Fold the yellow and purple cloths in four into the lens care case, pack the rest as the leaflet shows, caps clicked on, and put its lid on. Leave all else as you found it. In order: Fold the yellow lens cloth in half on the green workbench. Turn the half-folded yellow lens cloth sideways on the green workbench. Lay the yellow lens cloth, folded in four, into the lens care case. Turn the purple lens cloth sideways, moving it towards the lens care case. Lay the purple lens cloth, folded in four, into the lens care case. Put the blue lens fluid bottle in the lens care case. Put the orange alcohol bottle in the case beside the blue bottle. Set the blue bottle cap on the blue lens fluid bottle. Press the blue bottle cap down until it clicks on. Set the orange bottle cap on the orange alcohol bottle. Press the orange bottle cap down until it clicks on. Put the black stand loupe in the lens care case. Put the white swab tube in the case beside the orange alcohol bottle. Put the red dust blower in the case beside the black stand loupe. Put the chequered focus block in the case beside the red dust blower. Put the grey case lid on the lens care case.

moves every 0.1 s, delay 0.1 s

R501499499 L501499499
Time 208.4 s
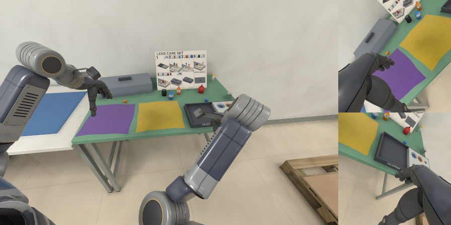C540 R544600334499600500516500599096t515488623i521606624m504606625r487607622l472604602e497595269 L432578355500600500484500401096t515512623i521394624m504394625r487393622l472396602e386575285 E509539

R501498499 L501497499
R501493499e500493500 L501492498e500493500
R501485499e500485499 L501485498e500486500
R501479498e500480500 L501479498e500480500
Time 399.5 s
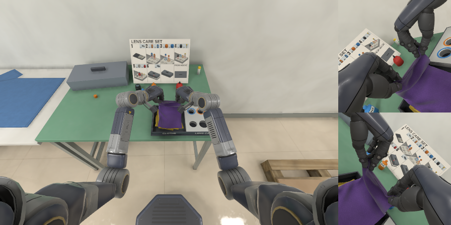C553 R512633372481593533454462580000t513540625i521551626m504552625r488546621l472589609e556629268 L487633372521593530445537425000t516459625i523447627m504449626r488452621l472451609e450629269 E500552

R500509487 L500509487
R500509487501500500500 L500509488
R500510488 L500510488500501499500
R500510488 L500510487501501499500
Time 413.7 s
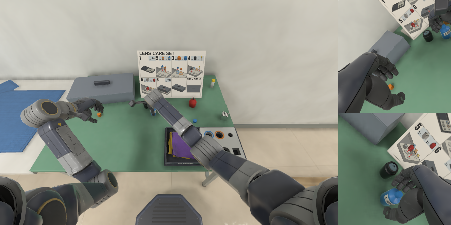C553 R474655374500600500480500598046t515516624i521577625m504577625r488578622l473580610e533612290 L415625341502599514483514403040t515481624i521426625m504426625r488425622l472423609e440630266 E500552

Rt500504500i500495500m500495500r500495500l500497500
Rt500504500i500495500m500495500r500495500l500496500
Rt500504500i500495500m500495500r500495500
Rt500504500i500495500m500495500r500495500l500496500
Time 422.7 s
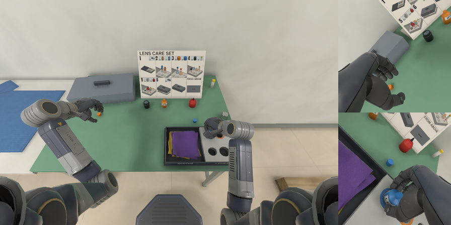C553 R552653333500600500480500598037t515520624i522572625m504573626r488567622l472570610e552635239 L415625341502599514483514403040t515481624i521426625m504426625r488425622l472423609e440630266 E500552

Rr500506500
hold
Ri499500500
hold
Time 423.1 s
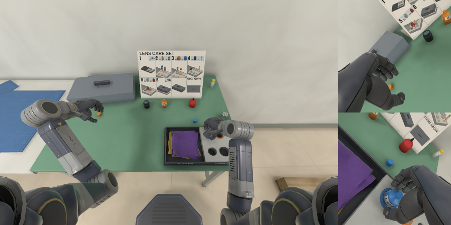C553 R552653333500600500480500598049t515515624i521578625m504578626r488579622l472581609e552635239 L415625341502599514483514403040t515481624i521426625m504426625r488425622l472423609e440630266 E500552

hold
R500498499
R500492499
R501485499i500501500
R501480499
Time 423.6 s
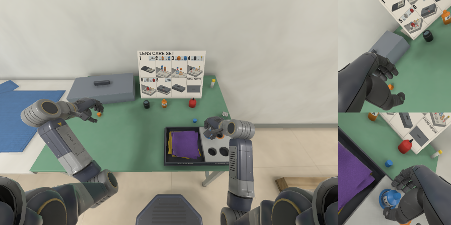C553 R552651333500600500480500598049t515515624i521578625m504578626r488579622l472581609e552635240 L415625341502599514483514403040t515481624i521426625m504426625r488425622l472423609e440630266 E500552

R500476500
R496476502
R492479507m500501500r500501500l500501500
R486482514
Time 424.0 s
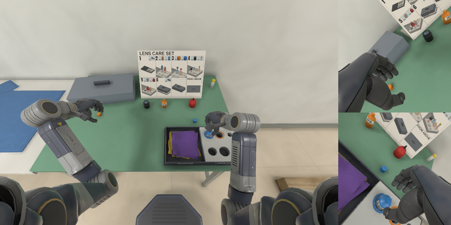C553 R551641334500600500480500598049t515515624i521579625m504578626r488579622l472581609e554635246 L415625341502599514483514403040t515481624i521426625m504426625r488425622l472423609e440630266 E500552

R480484520
R477488523
R476492523
R477495521
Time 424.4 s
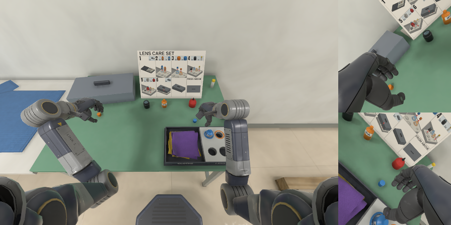C553 R542635344500600500480500598049t515515624i521579625m504579626r487579622l472582609e556633258 L415625341502599514483514403040t515481624i521426625m504426625r488425622l472423609e440630266 E500552

R477498520500500500500
R478500519
R478500519
R477500519
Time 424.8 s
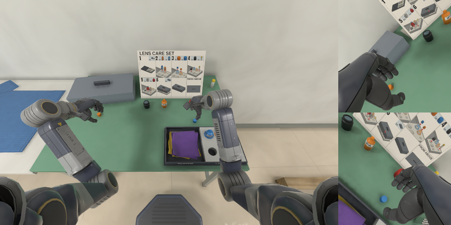C553 R531634353500600499480501598049t515515624i521579625m504579626r487579622l472582609e555629268 L415625341502599514483514403040t515481624i521426625m504426625r488425622l472423609e440630266 E500552

R476501519
R476501520
R476501520
R476501519
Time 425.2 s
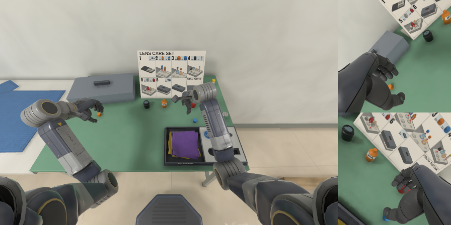C553 R521635362500600499480501598049t515515624i521579625m504579626r487579622l472582609e553626276 L415625341502599514483514403040t515481624i521426625m504426625r488425622l472423609e440630266 E500552

R476501519
R477501519
R477502519
R477502519
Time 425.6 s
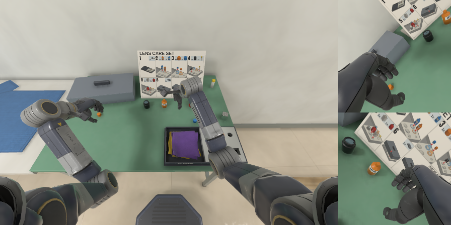C553 R510636371500600499480501598049t515515624i521579625m504579626r487579622l472582609e549620284 L415625341502599514483514403040t515481624i521426625m504426625r488425622l472423609e440630266 E500552

R478502519
R480503518
R480504518
R479507519
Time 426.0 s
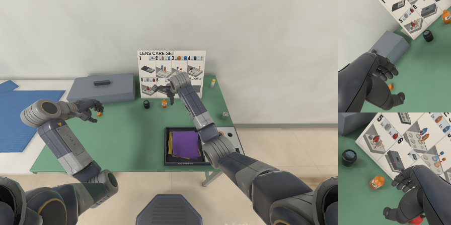C553 R500638380500600499480501598049t515515624i521579625m504579626r487579622l472582609e543614291 L415625341502599514483514403040t515481624i521426625m504426625r488425622l472423609e440630266 E500552

R480511519
R484516516
R488520511
R494522505
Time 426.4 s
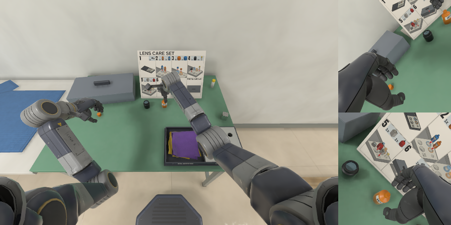C553 R492644389500600499480501598049t515515624i521579625m504579626r487579622l472582609e537607297 L415625341502599514483514403040t515481624i521426625m504426625r488425622l472423609e440630266 E500552

R499523500
R502521499
R502516499
R501508499
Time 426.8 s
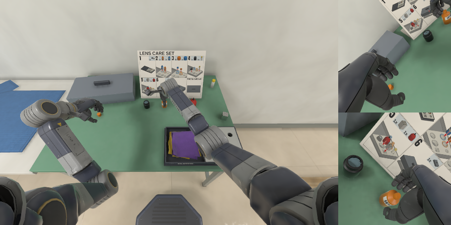C553 R491653390500600499480501598049t515515624i521579625m504579626r487579622l472582609e536606296 L415625341502599514483514403040t515481624i521426625m504426625r488425622l472423609e440630266 E500552

hold
R501499498
hold
hold
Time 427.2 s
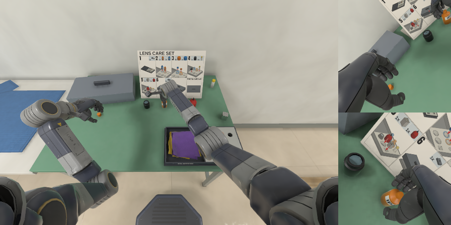C553 R491655390500600499480501598049t515515624i521579625m504579626r487579622l472582609e536607296 L415625341502599514483514403040t515481624i521426625m504426625r488425622l472423609e440630266 E500552

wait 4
R502498499
hold
hold
hold
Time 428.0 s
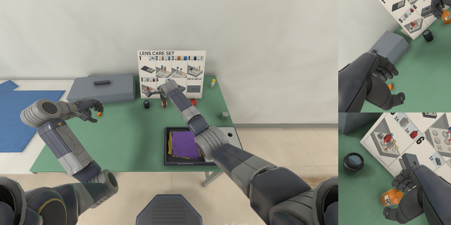C553 R491655390500600499480501598049t515515624i521579625m504579626r487579622l472582609e536607296 L415625341502599514483514403040t515481624i521426625m504426625r488425622l472423609e440630266 E500552

Rt500505500i500495500m500494500r500495500l501493500
hold
Rt500505500i500495500m500494500r500495500l500494500
Rt500504500i500495500m500494500r500495500l500494500
Rt500504500i500495500m500494500r500495500l500495500
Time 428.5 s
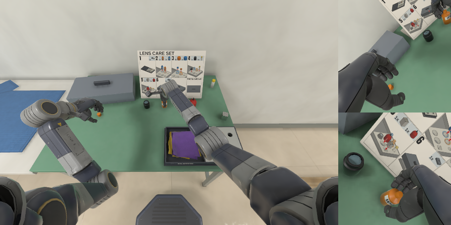C553 R491655390500600499480501598038t515520624i521573625m504572626r488574622l472574609e536607296 L415625341502599514483514403040t515481624i521426625m504426625r488425622l472423609e440630266 E500552

Rt500504500i500495500m500494500r500495500l500494500
Rt500504500i500495500m500494500r500495500l500495500
Rt500505500i500495500m500497500r500495500l500495500
Rt500500499i500495500m500499499r500495500l500495500
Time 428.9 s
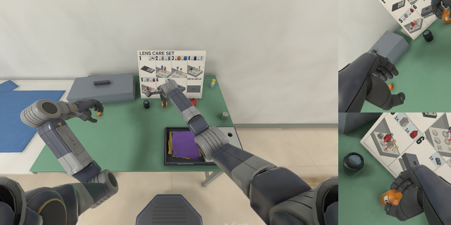C553 R491655390500600499480501598029t515523625i521567625m504567626r488567622l472567609e536607296 L415625341502599514483514403040t515481624i521426625m504426625r488425622l472423609e440630266 E500552

Rt500502500i500499500m500497499r500493500l500495500
Rt501508498i500498499m500496498
Rt501515497i500496498m500495498
Rt501518496i500493498
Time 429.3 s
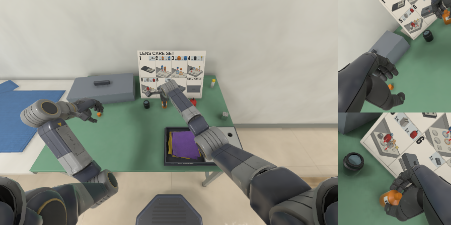C553 R491655390500600499480501598028t515523624i521566625m504566626r488561622l472562609e536607296 L415625341502599514483514403040t515481624i521426625m504426625r488425622l472423609e440630266 E500552

Rt501516496m501494498
Rt500514497
hold
Rm500493498
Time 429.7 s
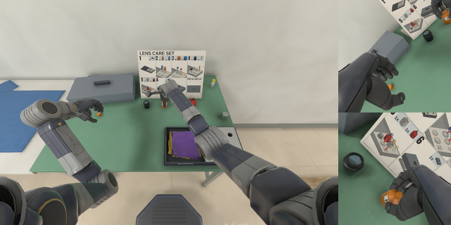C553 R491655390500600499480501598027t515525624i521566625m504567626r488560622l472562609e536607296 L415625341502599514483514403040t515481624i521426625m504426625r488425622l472423609e440630266 E500552

hold
hold
R501493499
R501485499501500500500
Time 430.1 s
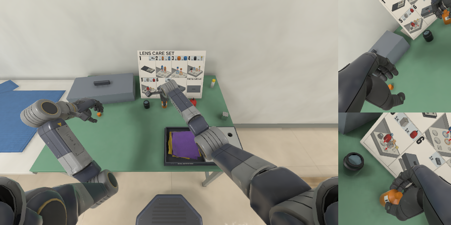C553 R491654390500600499480501598027t515525624i521566625m504567626r488560622l472562609e536607296 L415625341502599514483514403040t515481624i521426625m504426625r488425622l472423609e440630266 E500552

R501478498
R503476497
R508474493
R514474488
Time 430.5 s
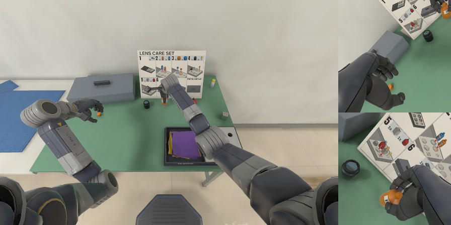C553 R492645389500600500480500598027t515525624i521566625m504567626r488560622l472562609e537607296 L415625341502599514483514403040t515481624i521426625m504426625r488425622l472423609e440630266 E500552

R520477482
R525479479
R526484477
R527490478
